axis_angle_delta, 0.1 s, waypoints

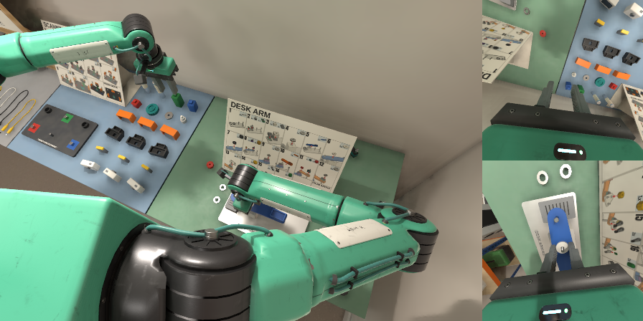R 331 -231 99, 0 0 -100, 94 -33 0, 24. L 622 47 321, 0 0 -100, 19 98 0, 37. Base. Camera 89 -326 968, 41 15 -90, 11 -99 -11

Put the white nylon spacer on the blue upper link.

right position: 0.0 0.0 0.0; rotation: 0.70 0.57 -0.42 0.1; gripper: 3.8
left position: 0.0 0.1 0.0
base: 0.0 0.0 0.1
